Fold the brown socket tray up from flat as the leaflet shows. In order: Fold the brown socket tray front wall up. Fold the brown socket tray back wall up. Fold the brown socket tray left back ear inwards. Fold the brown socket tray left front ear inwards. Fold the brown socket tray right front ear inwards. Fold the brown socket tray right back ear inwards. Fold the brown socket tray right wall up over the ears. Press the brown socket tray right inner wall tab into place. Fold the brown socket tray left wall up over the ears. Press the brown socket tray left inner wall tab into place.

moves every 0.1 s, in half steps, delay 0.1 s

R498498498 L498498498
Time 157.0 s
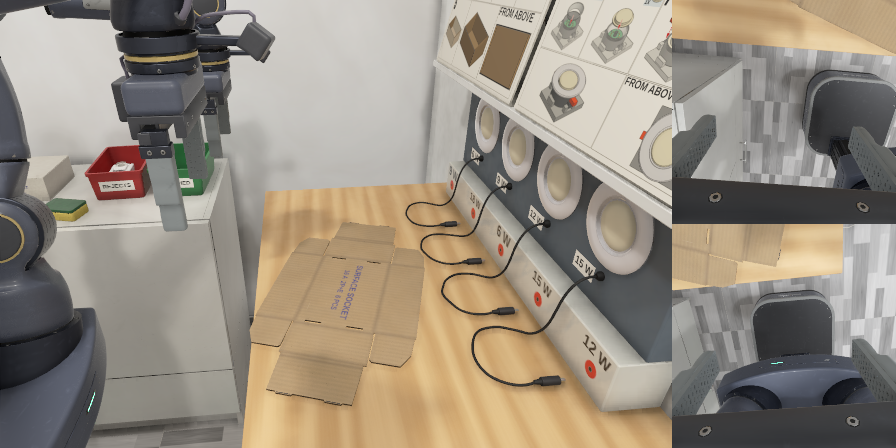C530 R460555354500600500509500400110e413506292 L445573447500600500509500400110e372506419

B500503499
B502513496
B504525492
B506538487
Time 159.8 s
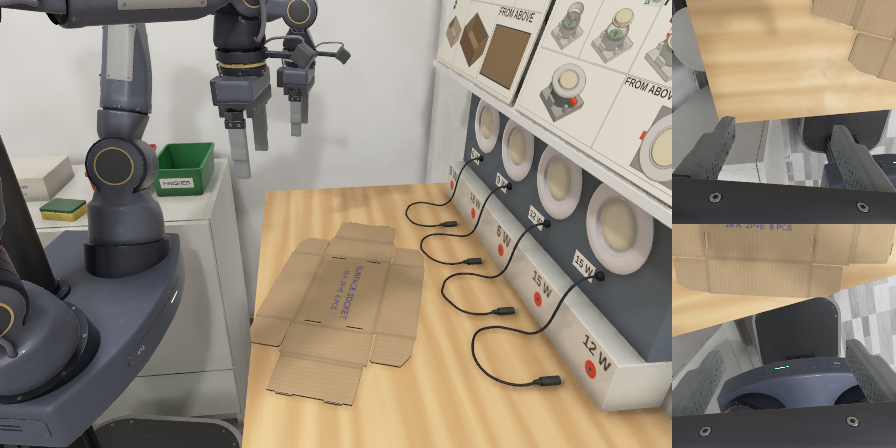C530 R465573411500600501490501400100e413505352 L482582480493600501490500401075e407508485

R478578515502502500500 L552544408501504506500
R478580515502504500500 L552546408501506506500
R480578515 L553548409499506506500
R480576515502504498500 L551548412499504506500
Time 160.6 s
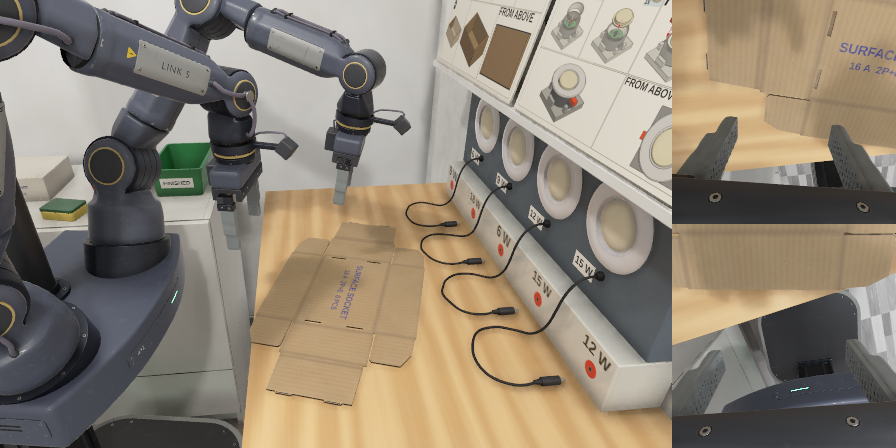C530 R458605417500600503486503401100e418507359 L503603446484599504484501401075e444520473

R484578510502502498500 L545564424501504506500
R486578510502504498500 L543570427499504506500
R491568507 L533568442499504504500
R492558503502504500500 L525564455501504506500
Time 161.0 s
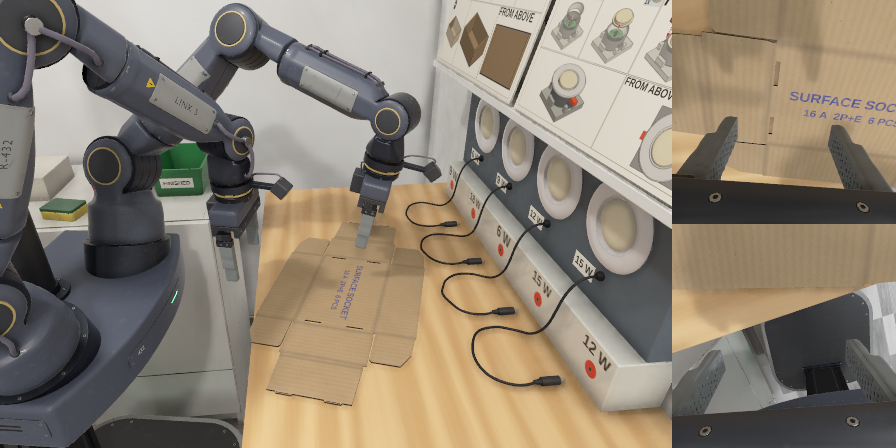C530 R456622419501600505483505402100e424510366 L512619430478597505480500402075e459533462

R494544501502504500500 L514552474501504506500
R496532499 L506540487499504506500
R498516500 L501522496
L498506498500502500500
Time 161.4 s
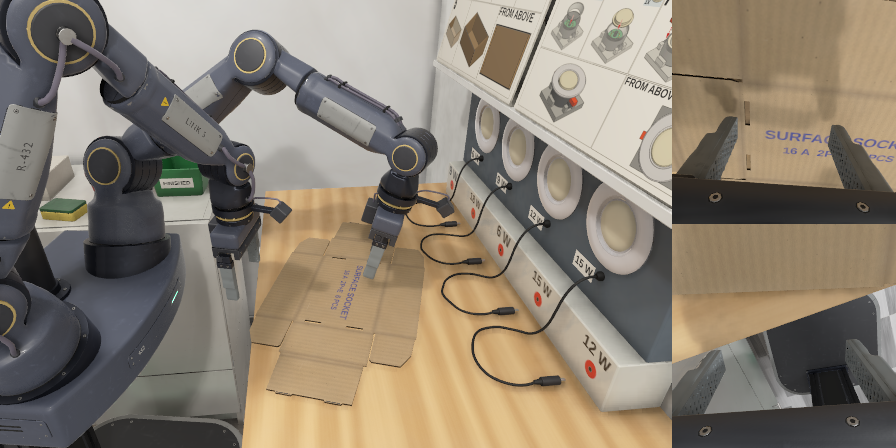C530 R455628419501600505482505402100e426513370 L514626427474597505478500402075e465540458

L498498500
hold
hold
hold
hold
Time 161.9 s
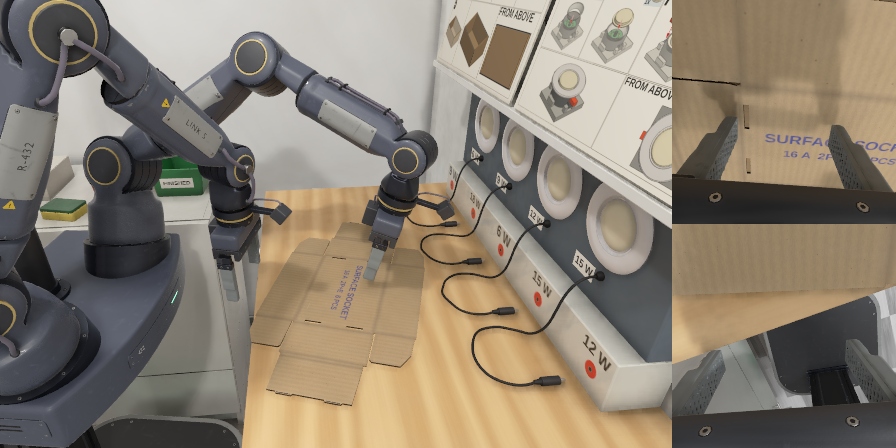C530 R455628419501600505482505402100e427513370 L514626427475597506478500403075e465540458

R498498500 L496496499
hold
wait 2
L498510498
L496520497
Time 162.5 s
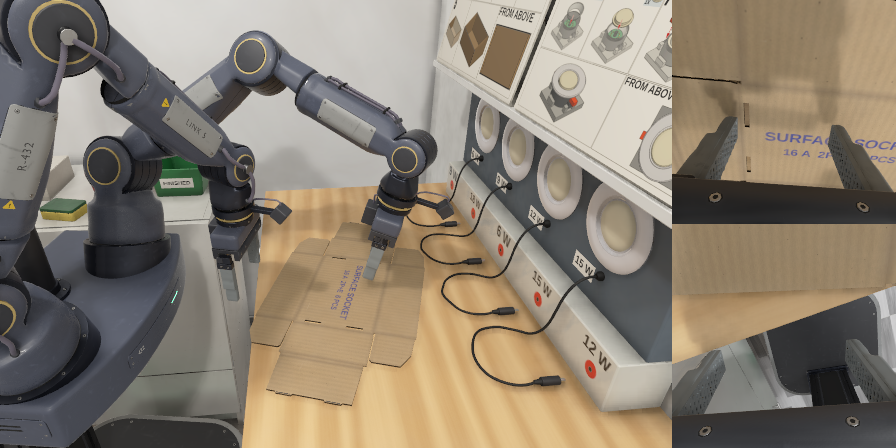C530 R455628419501600505482505402100e426512370 L514627427475597506478500403075e465540458

L496520497
L498512498
L498508500
L498508500
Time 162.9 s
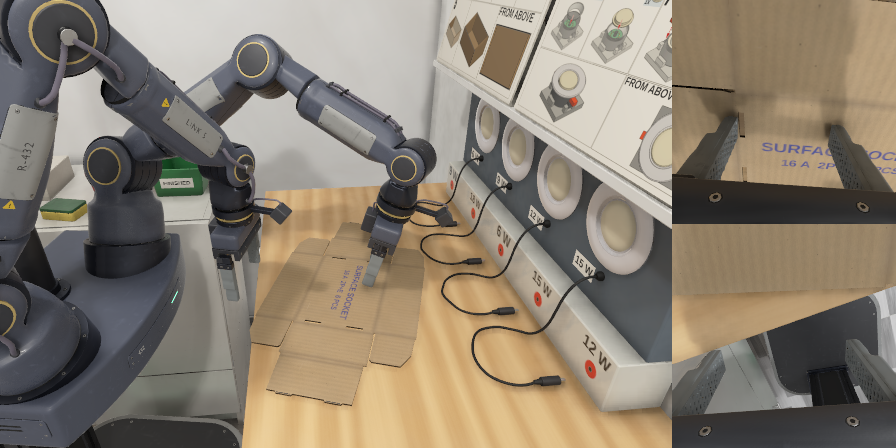C530 R455628419501600505482505402100e426512370 L514630427475597506478500403075e465541458

L490508499
L480508499
L466508497
L456508496
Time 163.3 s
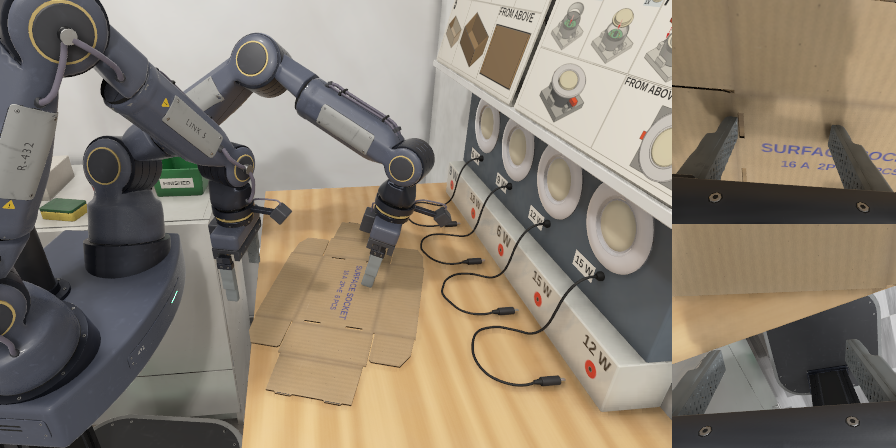C530 R455628419501600505482505402100e427513370 L511630427476597506478500402075e464539459

L454508495
L454508495
L460508496
L468508497
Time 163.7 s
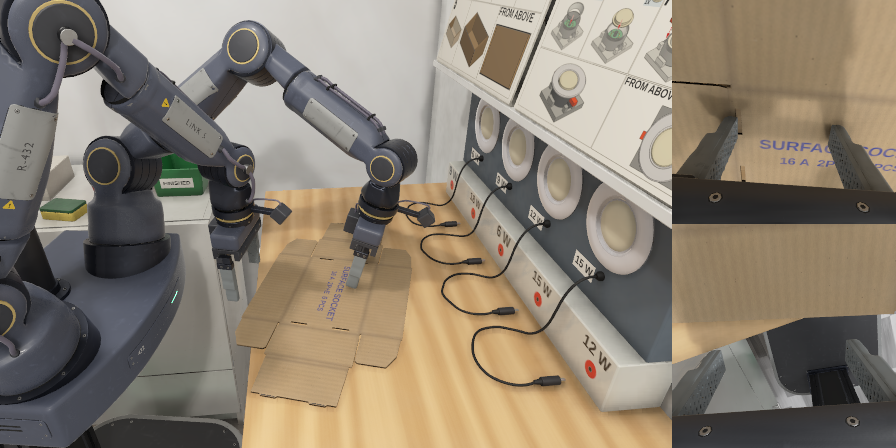C530 R455628419501600505482505402100e427513370 L504630426476597505478500402074e461534460

L478508499
hold
hold
hold
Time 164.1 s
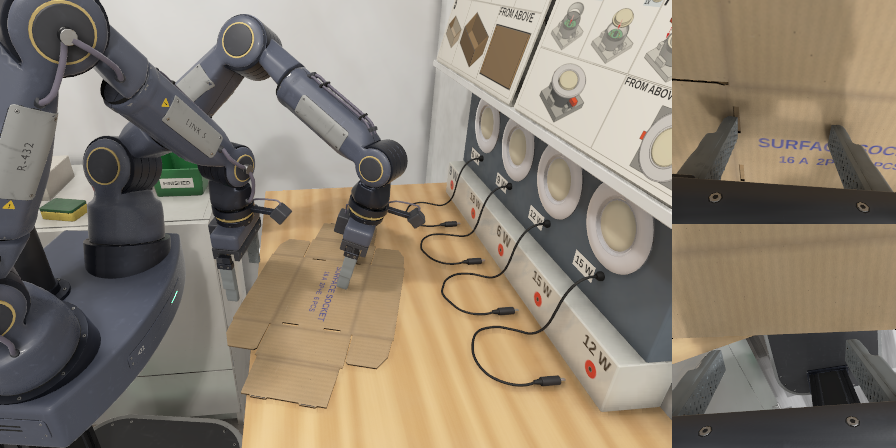C530 R455628419501600505482505402100e427513370 L502630426476597505478500402074e460534461

R494506497 L492514501
R491512495 L492520501
R493514495500498498500
R497512495
R500508498
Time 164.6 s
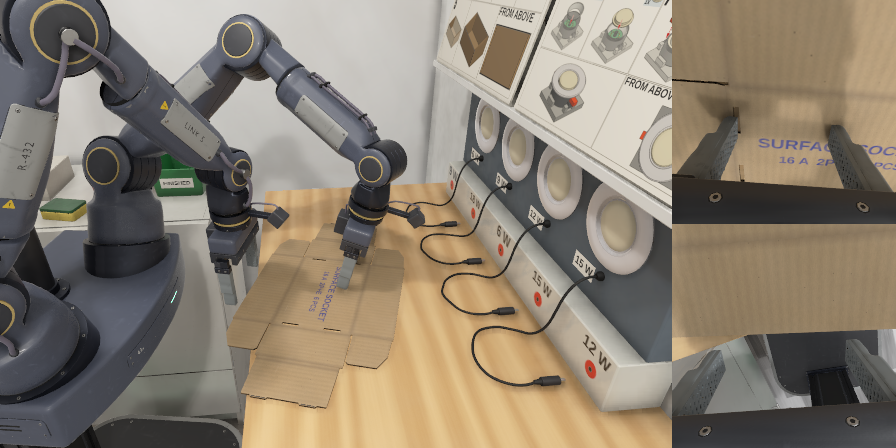C530 R454630419501600506483506402100e427513371 L502630426476597505478500402074e460534461

R502504498 L492520501
R508500499
R515500496
R513498496
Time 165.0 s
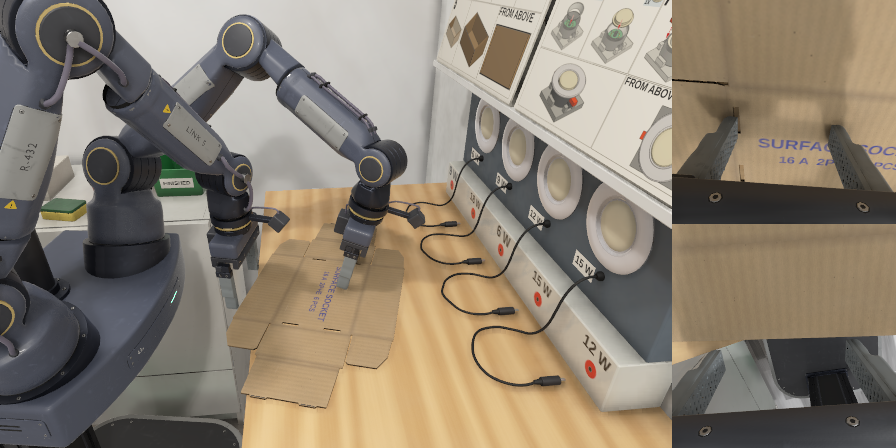C530 R456631418502600506483506402100e428514371 L502630426476597505478500402074e460534461

R507498497500498500500
R504496499496496499500
R504496499494498501500
R504494501492500501500
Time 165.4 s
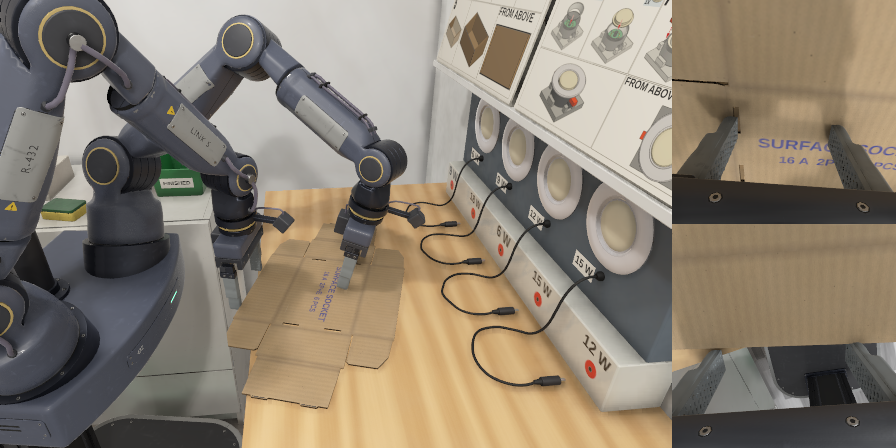C530 R456631418500600504483504402100e429514372 L502630426476597505478500402074e460534461

R506494501492500499500
R506496501494502497500
R508496499498504498500
R508496499500506498500
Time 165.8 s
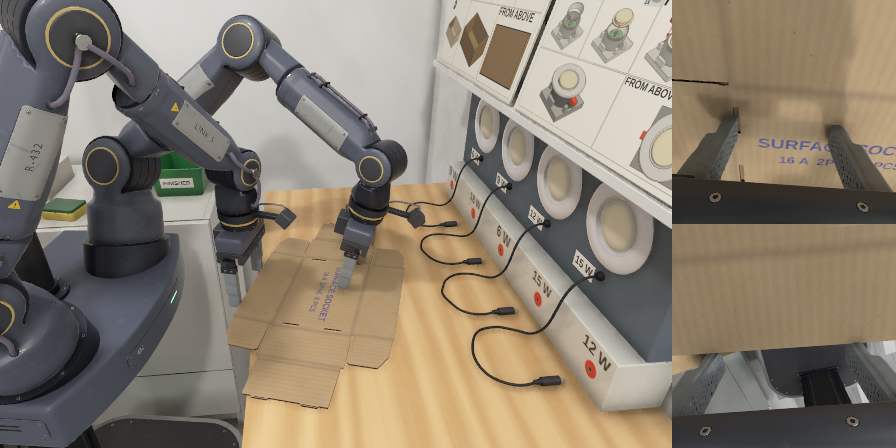C530 R456631418500600499480499402100e428514374 L502630426476597505478500402074e460534460

R508496499500508498500
R506496499502510498500
R506496501505510497500
R506494501505510497500
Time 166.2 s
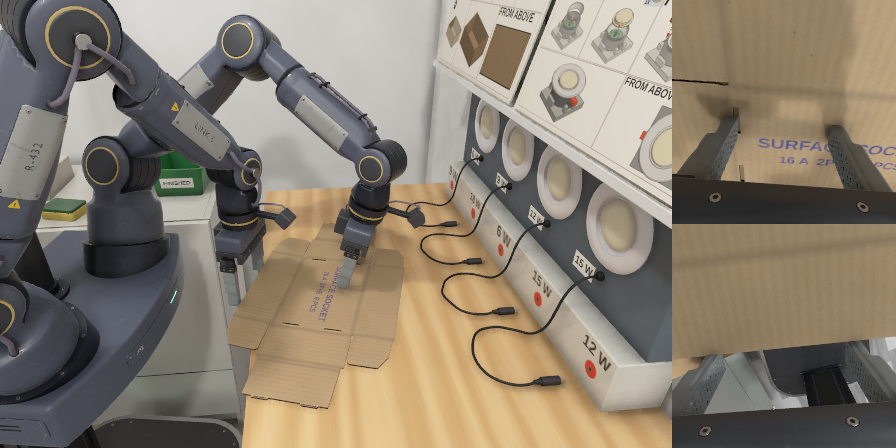C530 R456631418499600500477500403100e428514373 L502630426476597505478500402074e460534460

R508490499
R512484498501500496500
R517478496499494496500
R517474496497496493500 L492520501
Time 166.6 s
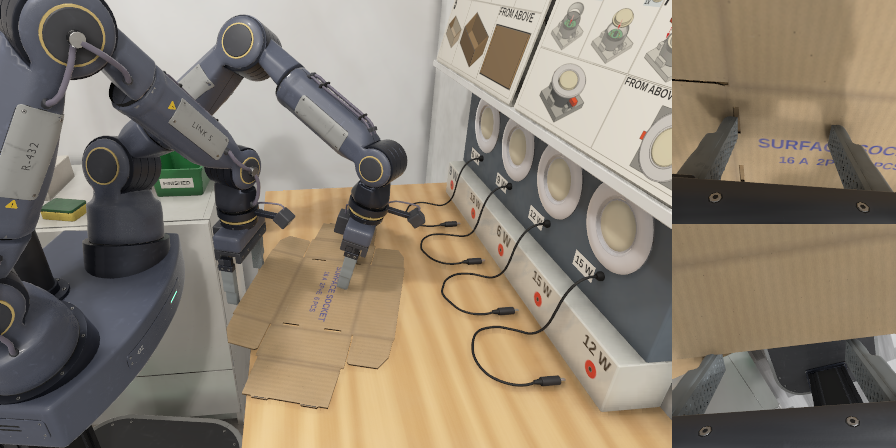C530 R457628418499600500479500402100e427513372 L502630426476597505478500402074e460534460

R517474496499500492500
R514480498499502492500
hold
hold
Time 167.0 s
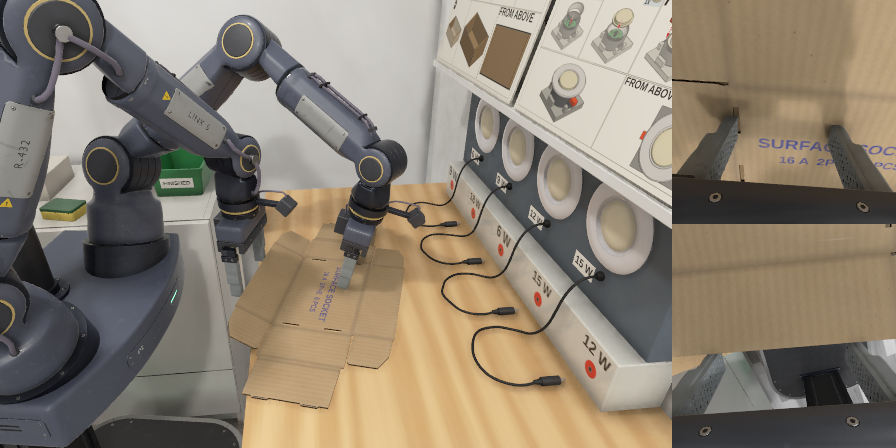C530 R458625418502600499480500402100e425512371 L502630426476597505478500402074e460534460

R506498499
R508496499501502496500
R512488498499502492500
R519476497498502486500
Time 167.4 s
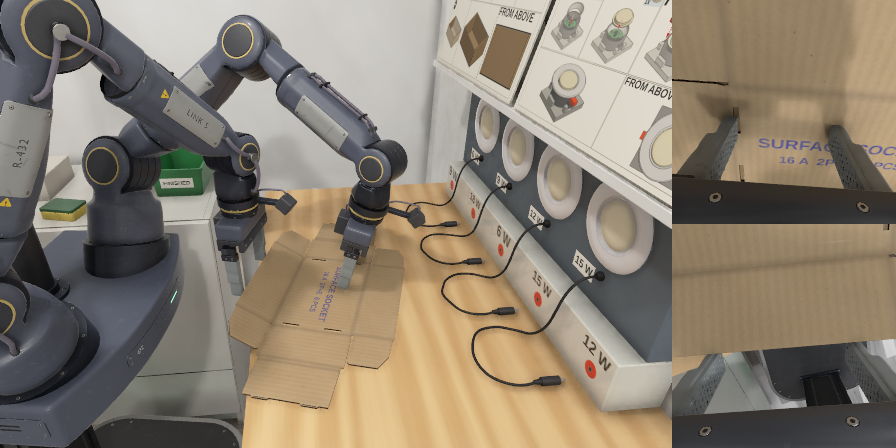C530 R459623417505600499480500402100e424512371 L502630426476597505478500402074e460534460

R525472495498502484500
R529472494498502484500
R535478493498502486500
R542484492498502488500
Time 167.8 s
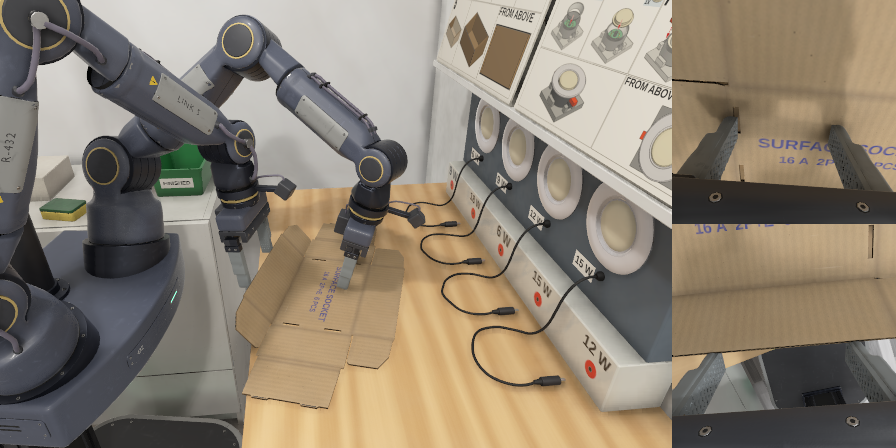C530 R465618416515599497480500402100e420510370 L502630426476597505478500402074e460534460

R550492487498502488500
R557500486497502490500
R555506486497502490500
R552510487497502490500
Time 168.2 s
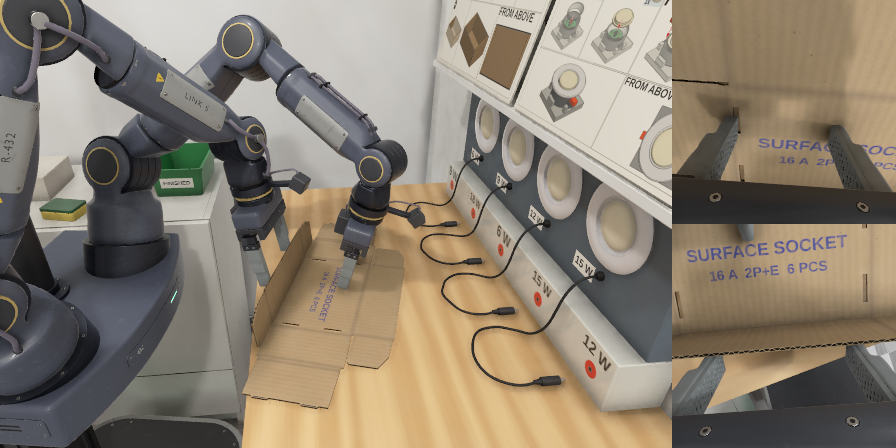C530 R474618414521598496480500402100e422511371 L502630426476597505478500402074e460534460

R542514490497502490500
R534518491497502490500
R523518493498502488500
R511512495499502490500
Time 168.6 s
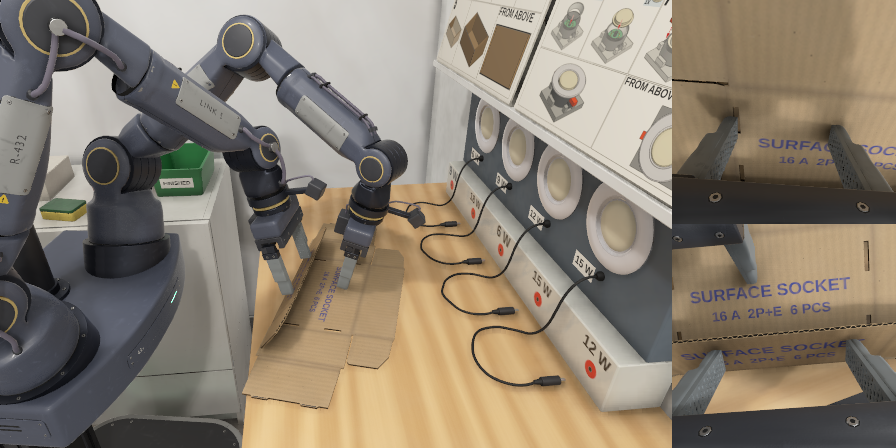C530 R482622413529595494479501402100e424512375 L502630426476597505478500402074e460534460

R482492499
R457472502500502502500
R454450499499500506500
R471442492501500506490 L492518499
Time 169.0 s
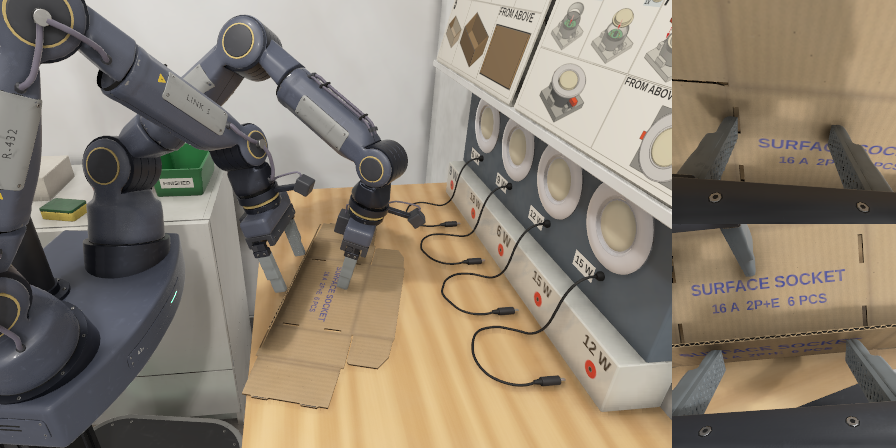C530 R476616413528596494479501402100e419509372 L502630426476597505478500402074e460534460

R505458480501500506500 L498506498
R538486471 L507492491502502502525
R555520466 L529478478499500496500e507510491
R553546467 L550468465498498488500e510510485
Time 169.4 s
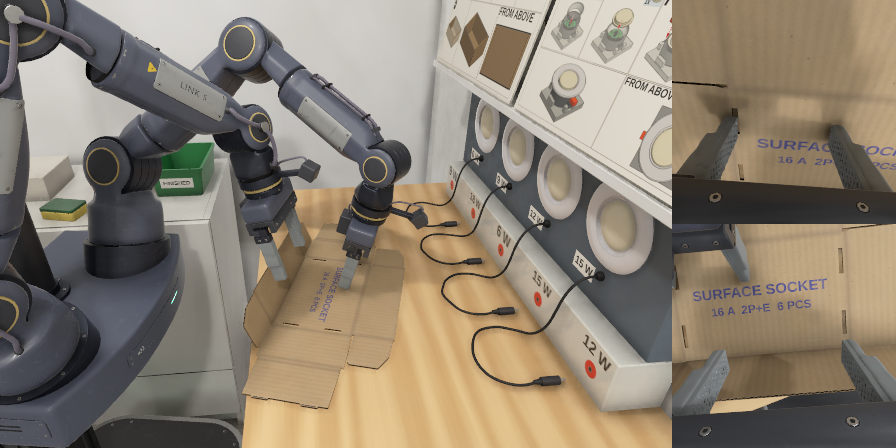C530 R482613408525597495479500402090e421510367 L505628423476597505478500402081e461535459

R536562475 L558474460498498486500e514516474
R521566483 L563486456496498485500
R507556491 L565496459496498485500
R501538496 L565502459496496485500
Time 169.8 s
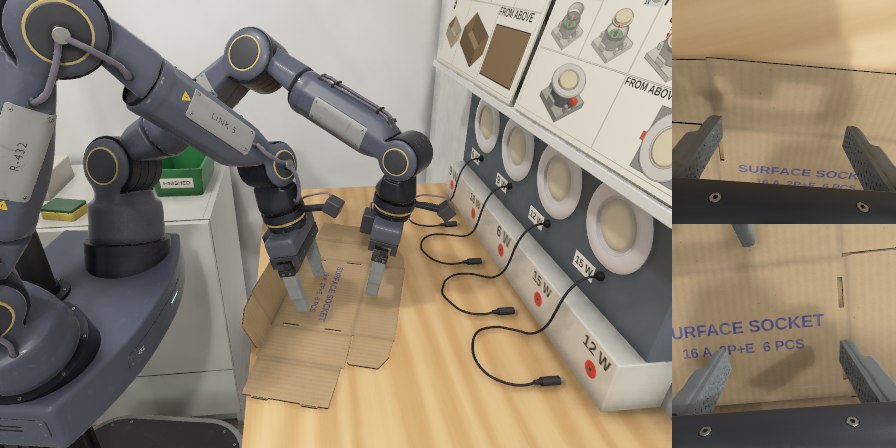C530 R488626404525597495479500402090e429514371 L518624415486599502480499402099e464540453

R496526499 L558512462496496485500
R498520500 L549522467496498485500
R498518500 L531524478496498485500
R498520500 L516522488496496485500
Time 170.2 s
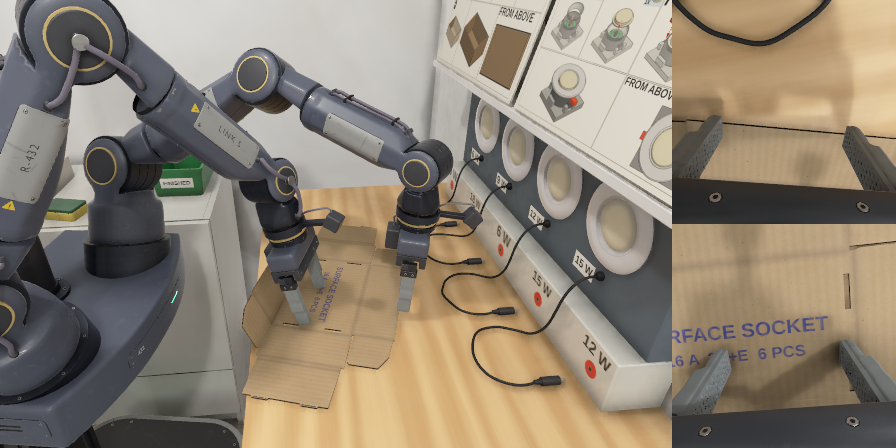C530 R487630404526596495479500402090e430515373 L529628408495600499482499402099e468546447

L507514497
R498520500
hold
hold
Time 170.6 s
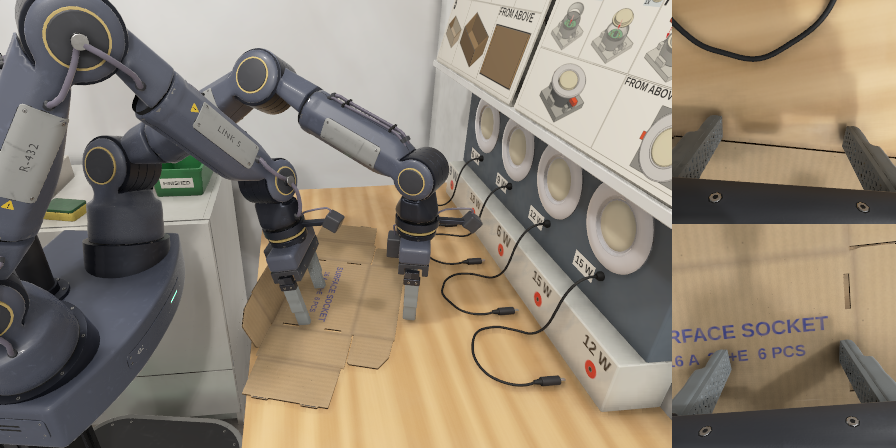C530 R487630404526596495479500402090e431516374 L530630408499600498483498401099e467545448

L500502500
L500506500
L492506503
L485502504
L485502504500498500500
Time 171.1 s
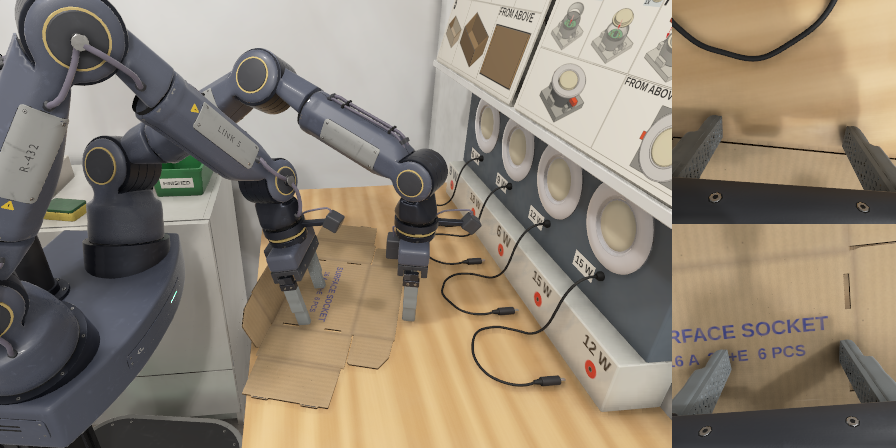C530 R487630404526596495479500402090e431516374 L529631408500600499483499401099e467545448

L490500501
L492500501502498500500
L492498501506498501500
L492496501508498501500
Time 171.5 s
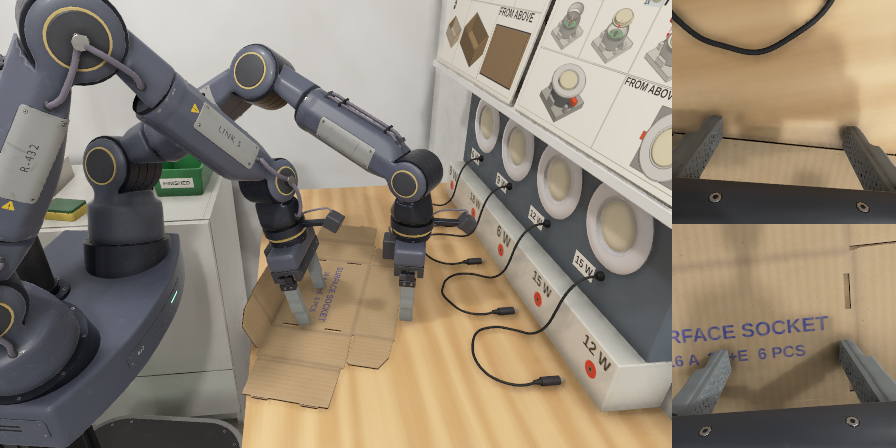C530 R487630404526596495479500402090e431516373 L528631408502600501483501402099e466544448

L492494501508498501500
L490496501506502501500
L488498500504504503500
L488498500502504502500
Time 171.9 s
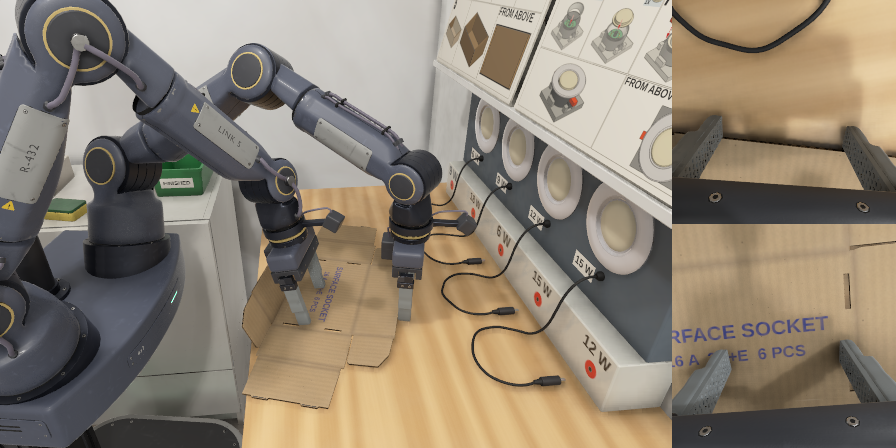C530 R487630404526596495479500402090e431516373 L528630408502600504480505402099e466543446

L488498500502506502500
L490498501499508504500
L492498499497510506500
L492498499493510505500
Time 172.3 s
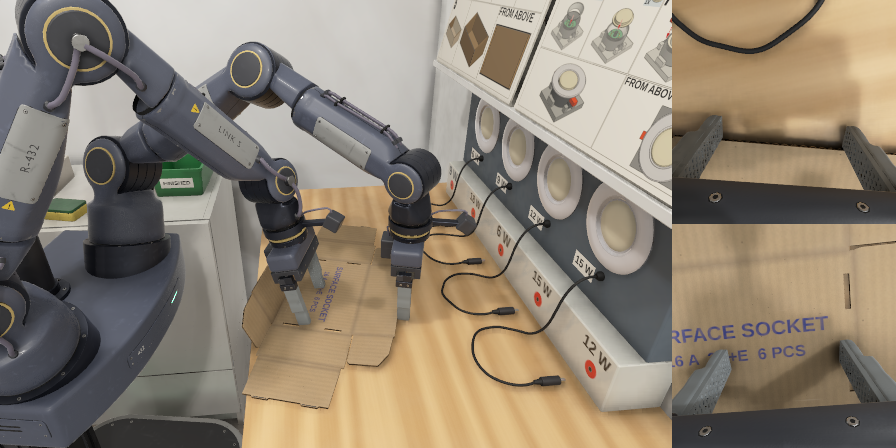C530 R487630404526596495479500402090e431516373 L528630408502600503477503403099e466543447

L490496501491508505500
L486490502495500505500
L481484503499492504500
L479478503503494507500
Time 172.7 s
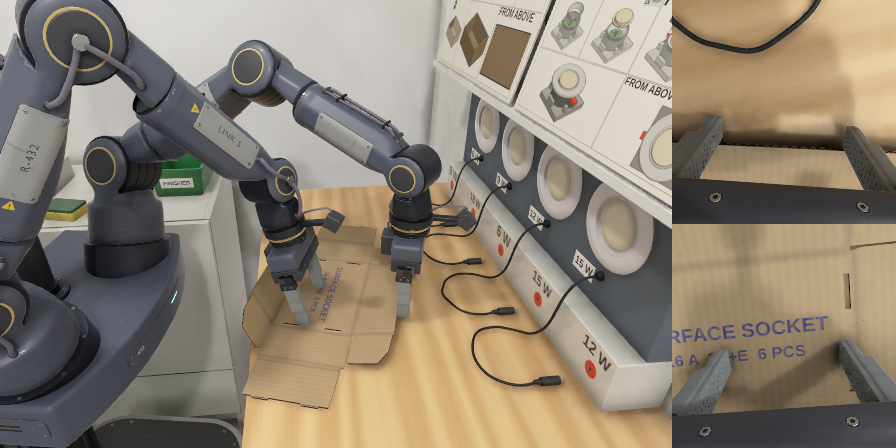C530 R487630404526596495479500402090e431516373 L527627408502600499480500402099e465541449

L479474503503500510500
hold
L488494498
hold
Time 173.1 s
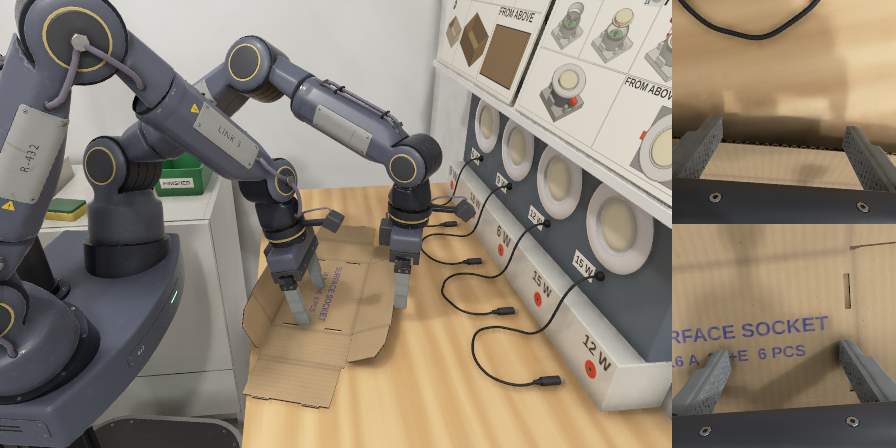C530 R487630404526596495480500402090e431516373 L526625409499600500480500402099e465541449

L490500499
L488498498501502504500
L484490500503502510500
L478480501502502514500
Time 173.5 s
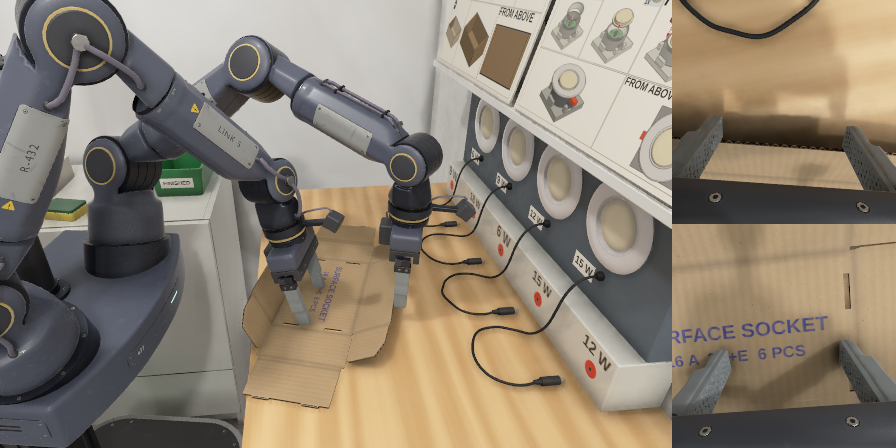C530 R487630404526596495480500402090e431516373 L525623409495600501480500402099e465541449

L471476502504502517500
L467474503504502517500
L461480505504502515500
L454486508502502512500
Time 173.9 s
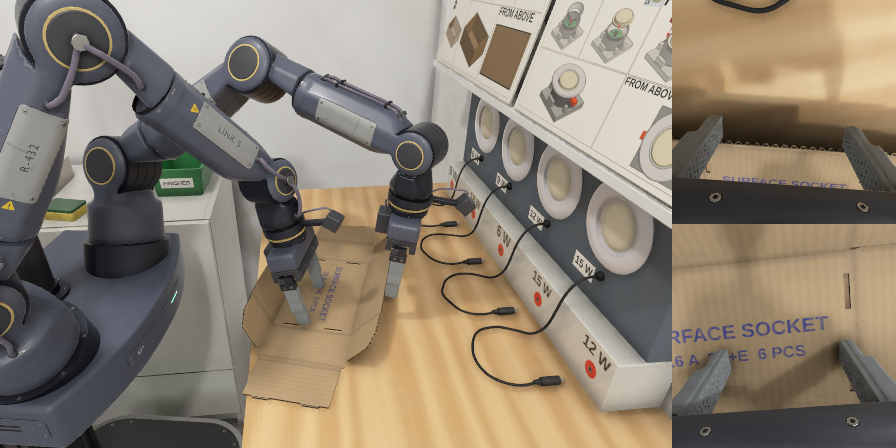C530 R487630404526596495480500402090e431516373 L520618410486599503480500402099e464540449

L444494508502502512500
L442502512502502512500
L444508512502502512500
L448512511503502510500
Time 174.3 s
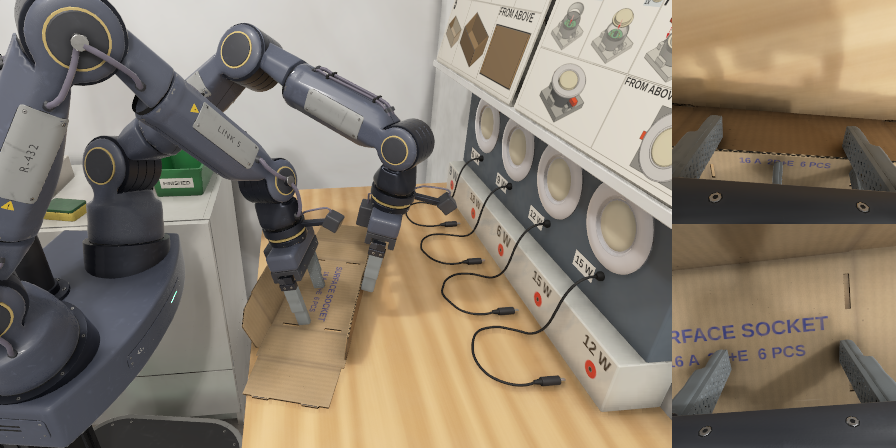C530 R487630404526596495480500402090e431516373 L510619412480598504480499402099e461535452

L454514508503502510500
L463518507503502510500
L473518506504502513500
L483512504503504510460
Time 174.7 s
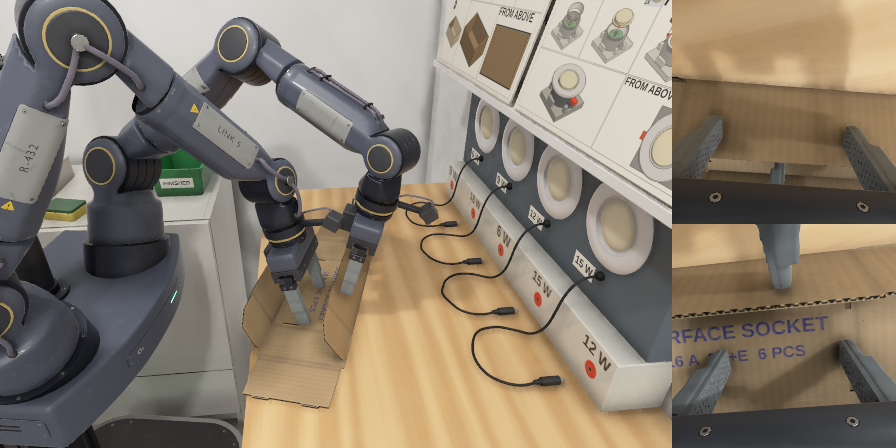C530 R487630404526596495480500402090e431516373 L503622413472596506480500402099e461535453

L512494504495516503460
L540476504491528495460
L567478514487536490500
L583492528487538490460
